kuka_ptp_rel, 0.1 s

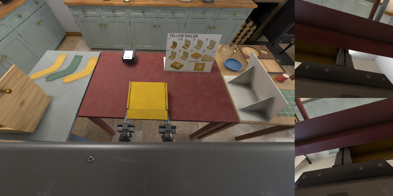R joints -15 3 -43 74 50 28 16, 393 -137 22, 100 -3 3, 4 100 -2, 2. L joints -13 6 -47 73 52 26 19, 402 140 22, 100 -2 3, 2 100 1, 3. Torso joints 876. Base. Head 0 60. Camera 116 0 755, 50 0 -87, 0 -100 0

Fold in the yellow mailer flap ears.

R: PTP_REL {A1 -0.95, A2 0.24, A3 -0.21, A4 1.92, A5 0.01, A6 -1.57, A7 -0.54}
R: GRIP(3.7)
L: PTP_REL {A1 -0.76, A2 0.70, A3 -0.38, A4 2.08, A5 -0.30, A6 -1.68, A7 -0.49}
L: GRIP(5.1)
